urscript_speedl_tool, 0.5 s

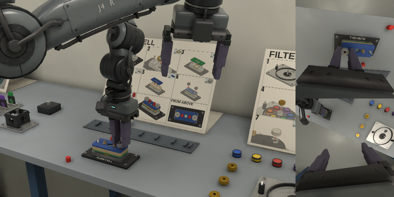R 81 200 675, -11 98 18, 99 10 7, 94. L -86 456 872, 0 100 0, -83 0 56, 24. Base. Camera 521, -1 36 93, 100 3 0

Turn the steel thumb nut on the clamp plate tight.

speedl(in_tool([0.000, 0.000, 0.000, 0.00, 0.00, 0.00]), a=5) # right
rq_move(0) # right
speedl(in_tool([-0.001, 0.000, 0.000, 0.00, 0.00, 0.01]), a=5) # left
rq_move(164) # left
set_base([0.000, 0.000, 0.000])
